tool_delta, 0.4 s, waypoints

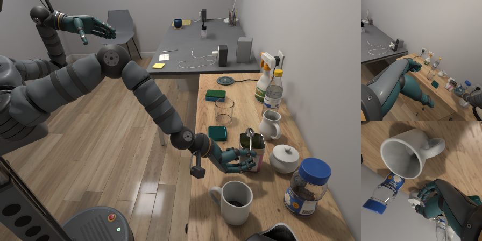R 172 483 428, 100 -1 10, 0 100 5, 20, tips 15 29 124, 23 64 125, 6 64 125, -10 40 66, -21 39 60. L -311 209 802, 67 49 -56, -67 6 -74, 96, tips 15 12 123, 21 -106 124, 4 -106 125, -13 -107 122, -28 -104 102. Camera 590, -4 61 79, 100 7 0

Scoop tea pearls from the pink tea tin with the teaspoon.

R500500500500500500491t500504500i500494500m500494500r500500501l500500500 L500500501500500500500
